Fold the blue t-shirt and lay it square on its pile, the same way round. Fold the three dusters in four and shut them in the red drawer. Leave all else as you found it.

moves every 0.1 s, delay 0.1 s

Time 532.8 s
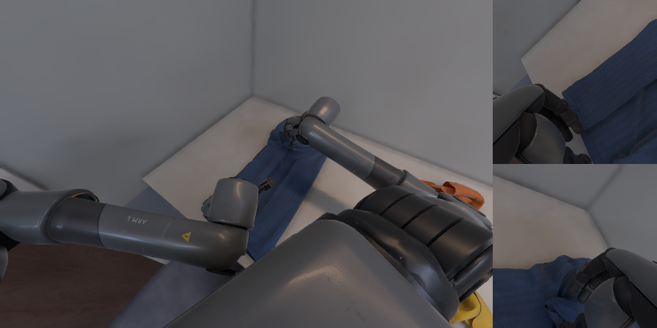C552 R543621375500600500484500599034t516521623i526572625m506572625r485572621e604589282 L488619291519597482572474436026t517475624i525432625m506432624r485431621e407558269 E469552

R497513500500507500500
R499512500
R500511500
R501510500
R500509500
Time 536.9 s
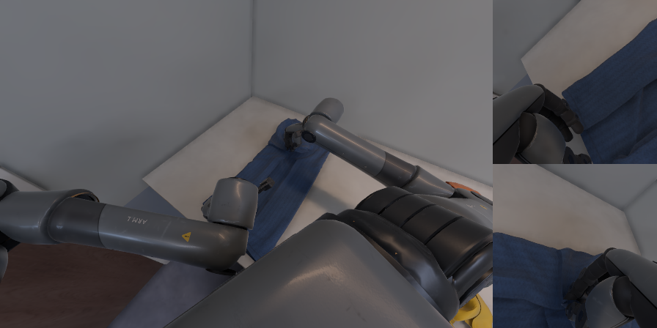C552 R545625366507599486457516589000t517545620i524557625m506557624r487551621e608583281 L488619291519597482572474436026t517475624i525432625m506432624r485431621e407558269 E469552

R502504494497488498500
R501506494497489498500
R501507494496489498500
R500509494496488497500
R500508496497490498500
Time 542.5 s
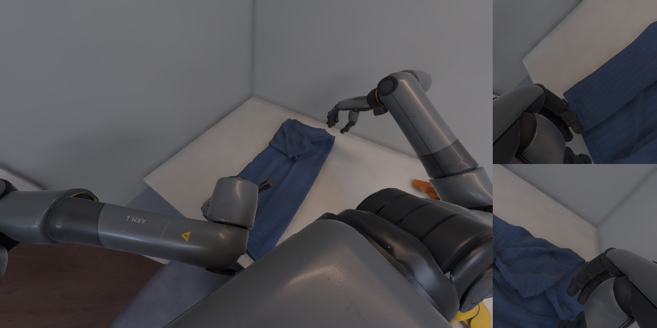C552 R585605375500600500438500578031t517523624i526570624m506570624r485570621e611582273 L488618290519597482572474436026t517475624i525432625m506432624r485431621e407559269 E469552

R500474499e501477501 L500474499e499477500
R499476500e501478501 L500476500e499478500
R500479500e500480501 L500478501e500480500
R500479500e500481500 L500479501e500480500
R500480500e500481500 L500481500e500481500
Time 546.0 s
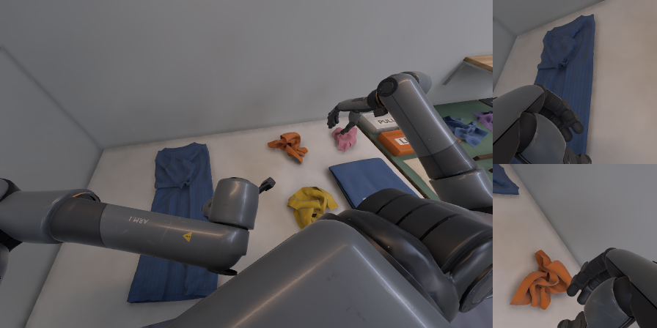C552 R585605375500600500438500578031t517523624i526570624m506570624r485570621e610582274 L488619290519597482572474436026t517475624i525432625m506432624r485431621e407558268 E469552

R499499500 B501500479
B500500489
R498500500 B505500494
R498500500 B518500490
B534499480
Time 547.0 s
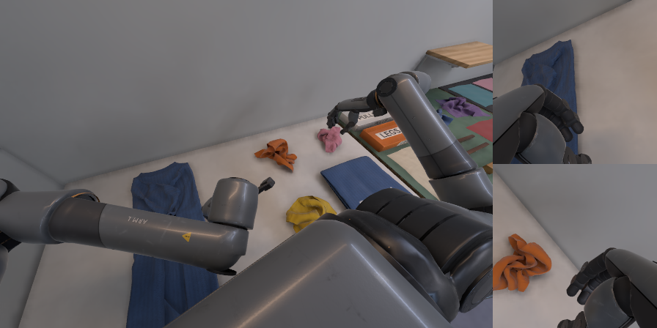C552 R586606375500600499438501578031t517523624i526570624m506570624r485570621e612581270 L488619290519596482572474436026t517475624i525432625m506432624r485431621e409558265 E469552

R501497495 L501498495
hold
hold
hold
hold
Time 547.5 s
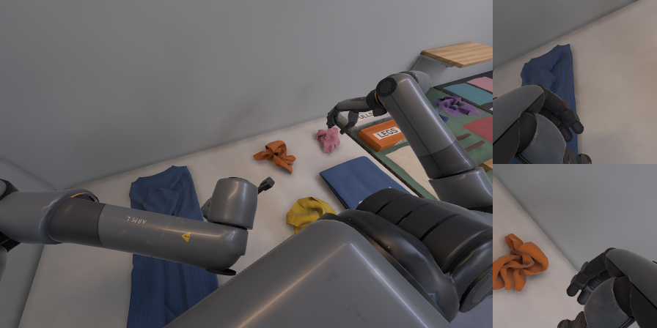C552 R585605376500600500438500578031t517523624i526570624m506570624r485570621e611581274 L488619291519597483572474436026t517475624i525432625m506432624r485431621e407558270 E469552

hold
hold
hold
hold
hold
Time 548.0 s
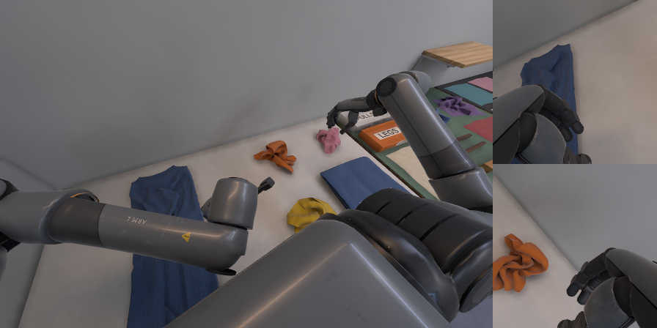C552 R585605376500600500438500578031t517523624i526570624m506570624r485570621e611581274 L488619291519597482572474436026t517475624i525432625m506432624r485431621e407558269 E469552

E511499
E537497
E571495
E602493
E620492
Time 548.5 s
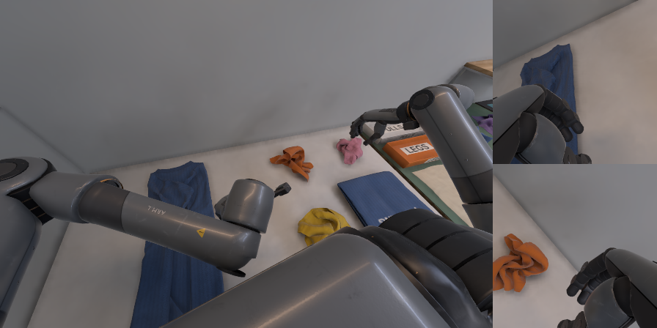C551 R617606351500600500458500591031t517523624i526570624m506570624r485570621e618582245 L502619291514597478555474420026t517475624i525432625m506432624r485431621e419558290 E482551

E620492
E602493
E568496
hold
hold
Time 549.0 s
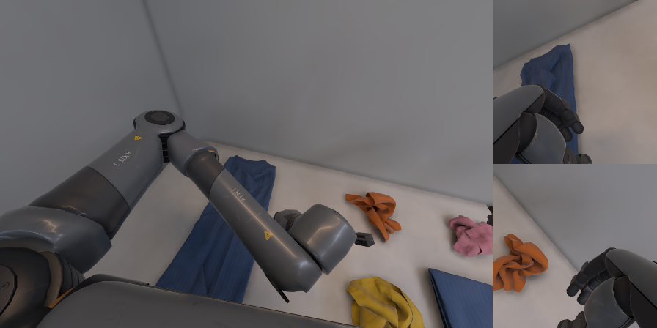C549 R660606283500600500505500600031t517523624i526570624m506570624r485570621e612582189 L531620283503597474512474404026t517475624i525432625m506432624r485431621e456559320 E510549

hold
hold
hold
hold
R488501513500498500500t500498500i500501500m500502500r500502500 L499500516501505500500t500501500i500499500m500499500r500499500
R476503527500496500500t500496500i500504500m500504500r500504500 L498500531503510499500t500506500i501494500m500494500r499494500
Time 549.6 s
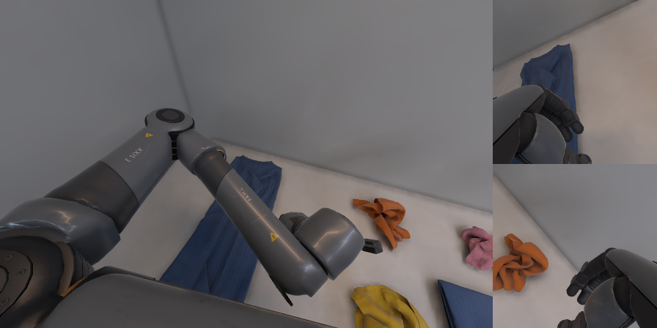C549 R661606278500600500507500600031t517523624i526570624m506570624r485570621e611582186 L532620282502597474508474404026t517475624i525432625m506432624r485431621e459559321 E511549

R470503534500496500500 L497500538503512499500
R470503534500496500500 L496501538503512499500
R471504532500496500500 L496501537504512499500r500499500
R471506531500496500500 L496501535504512499500e475488500
R470506531501495500500e508498514 L496501535503512499500e475489499
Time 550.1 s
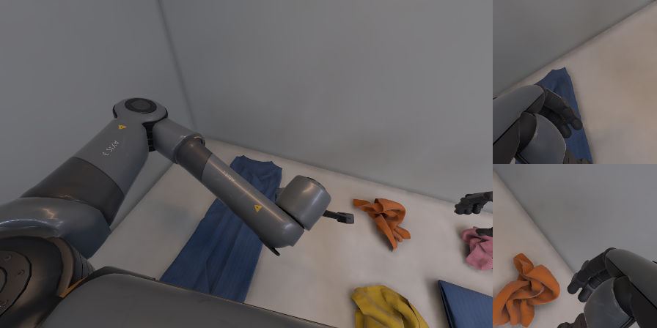C549 R645608296500600499500501600038t517520624i526574624m506574624r485574621e614582191 L530620303498598480486480403038t517480624i526426625m506426624r485426621e445554322 E511549

R470506530501495500500 L494502535503512499500e475493497
R469505530501496500500 L493502535503512499500e477493497
R468508529500496500500 L492504533503512499500e478495496
R469507529500495500500 L492503533504511498500e477495496
R468508528501495500500 L492503532504511498500
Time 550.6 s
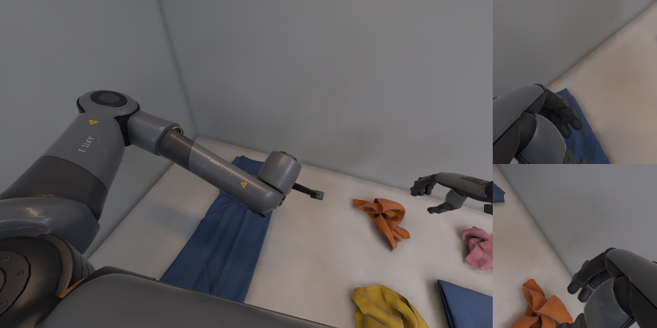C549 R629612312500600499491501600038t517519624i526574624m506574624r485574621e619581200 L527622322496599487464486408038t517480624i526426625m506426624r485426621e433550321 E511549

R467507527501496500500 L490503531503512499500
R466507526501496501500 L489502530503512499500
R465508525501496501500 L488503530502511499500
R463509525500495500500 L487504530501510499500
R462510526500495500500 L486505530501510499500
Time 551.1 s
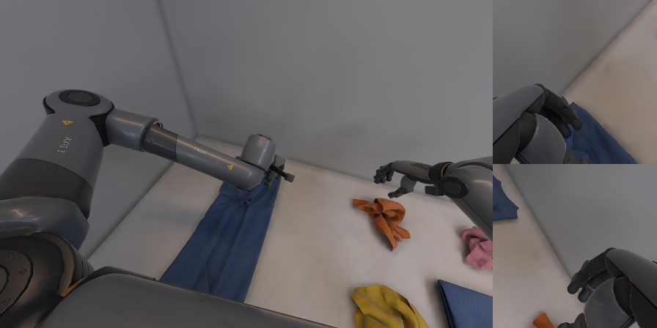C549 R610617326500600500483500599038t517519624i526574624m506574624r485574621e622581213 L521624339495600493445491417038t517480624i526426625m506426624r485426621e422548318 E511549

R462510526501495500500e495515530 L485506531501510499500e487494494
R461511527501495500500 L483507531501510499500e490493495
R460512527500495500500 L483507530501510498500
R459512528500495501500 L482508530501510498500
R459513528501495501500 L482509530501510499500
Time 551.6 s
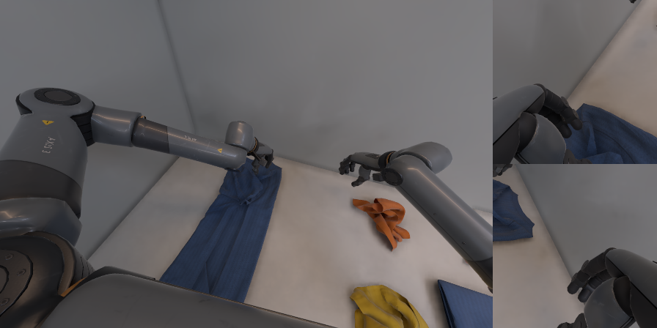C549 R589623341500600499473501596038t517519624i526574624m506574624r485574621e619588230 L512627355497600495430494429038t517480624i526426625m506426624r485426621e415546315 E511549

R459514527501495500500 L481510530501510499500
R460514527501495500500 L482511528500510499500
R462514526501495500500 L482511527500511499500
R463515525500495500500 L483511527501511499500
R464516524500495500500 L483512526501511499500
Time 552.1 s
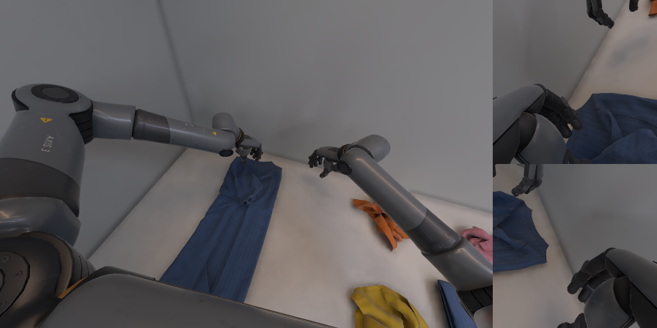C549 R567631355500600500464500593038t517519624i526574624m506574624r485574621e610595249 L502633371498600497417496444038t517480624i526426625m506426624r485426621e415544314 E511549

R465516523501495501500 L484513525501511499500
R468516522501495501500 L485514523501511499500
R470517520500495500500 L486514522501510499500
R473518518500495500500 L487514521501511499500
R476518517501495500500 L488515520501511499500
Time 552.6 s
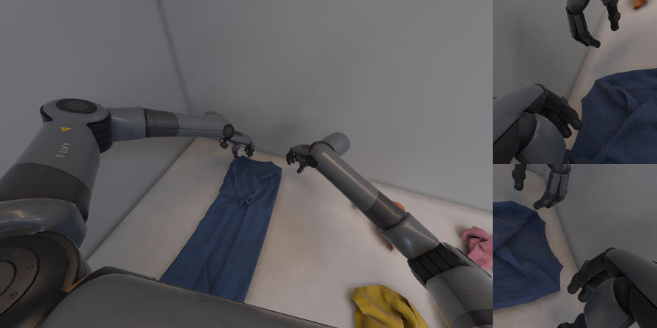C549 R549640367500600499455501589038t517519624i526574624m506574624r485574621e598598263 L493640384499600499408499460038t517480624i526426625m506426624r485426621e419551316 E511549

R479520517501494500500 L489518520500509499500
R482522518501494500500 L491520519500507499500
R486523515500494500500 L493523516501506500500
R491521512500495500500 L494523512501505500500
R495519506 L497520506
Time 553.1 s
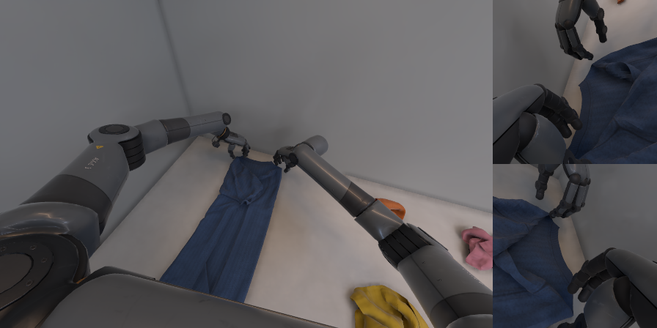C549 R539651376501600499446501584038t517519624i526574624m506574624r485574621e587598273 L488651394500600500403500475038t517480624i526426625m506426624r485426621e428566317 E511549

R499516501 L499516501500501500500
R500513499 L500512500
R500510499 L499510500
R500507500 L500507500
R500504500 L500505500
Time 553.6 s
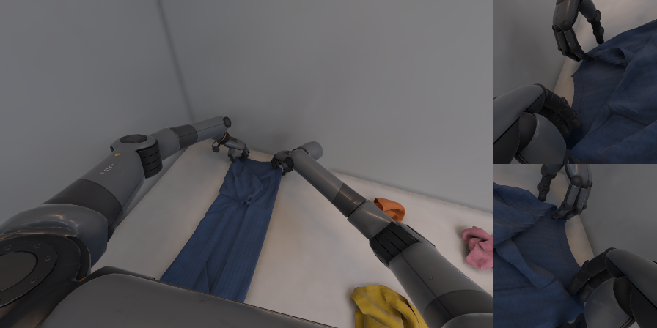C549 R538659377500600500445500583038t517519624i526574624m506574624r485574621e583599275 L488659395500600499403500476038t517480624i526426625m506426624r485426621e435573317 E511549

R500502500 L500503500
R500502500 L500502500
L500502500
R500501500
hold
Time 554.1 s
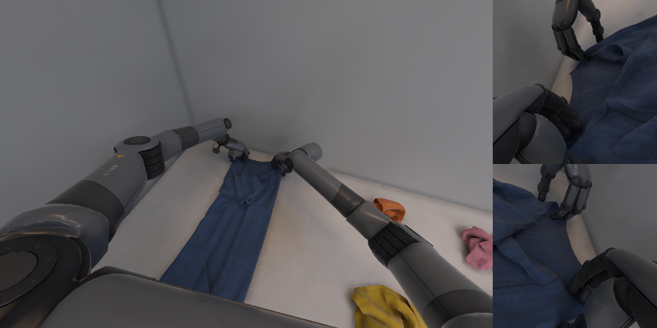C549 R539660377500600500445500583038t517519624i526574624m506574624r485574621e583600275 L488660395500600500403500476038t517480624i526426625m506426624r485426621e437574317 E511549

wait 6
Rt500505500i500496500m500496500r500495500 L500501501t500495500i500505500m500504500r500505500
hold
R499501501i500496500m500496500 L501501500t500499500i500501500m500501500
Rt500508499i500497500m500499500r500496500 Lt501486497i499507498m500503499r500505500
R499501501t502522494i499489498m500495499r500496500 L502501500t503472491i499515496m500507498
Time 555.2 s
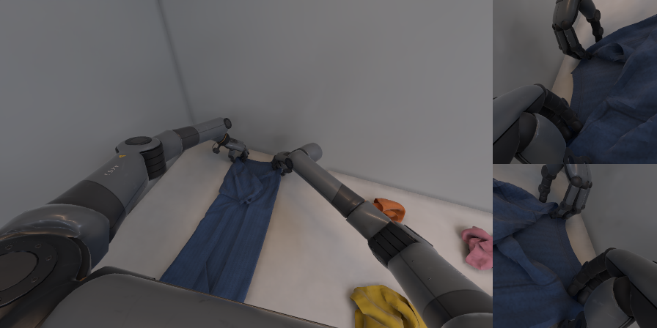C549 R538660377500600500445500583030t517524624i526571624m506570624r485570621e582600275 L488660395500600500403500476031t517477624i526429625m506429624r485430621e438575317 E511549

R499501501t504534487i499482495m500491497 Lt504464486i498520494m500510497
R500500502t504530486i498481494m500489497r500497500 L502500501i499516495m500510498r500503500
R500500502t502518491i499487495m500491497r500496500 Lt502483492i499513495m500508498r500504500
Rt502519491i499486495m500492498r500496500 L502500500t502482492i499516495m500507499r500505500
R499500501i499485495m500492498r500496500 Lr500504500
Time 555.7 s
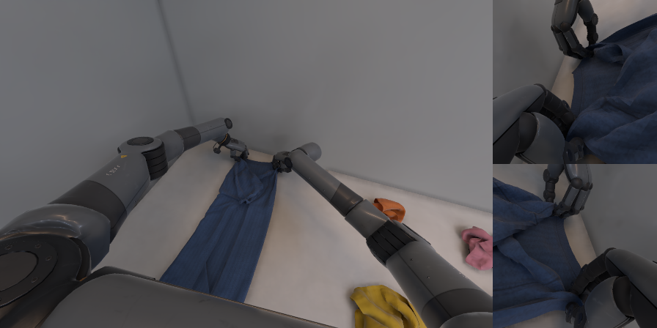C549 R538660378500600500445500583001t518545618i525561623m506563623r486563621e582599275 L489661395500600500403500476000t518454618i525439623m506438622r486437621e439575317 E511549

R499499501t502518492r500497500 L501500500t502484493m500507499r500504500
R499500502t502519490i499484494m500490497r500497500 L501500501t502482491i499517494m500508498r500504500
Rt503521489i499482494m500489497r500497500 L502501501t503479489i498520493m500509497r500504500
R499500502t503522488i498481493m500489496 L502501500t503477488i498520492m500510496
Rt503523488m500489496r500498500 L502501500i498521491r500502500
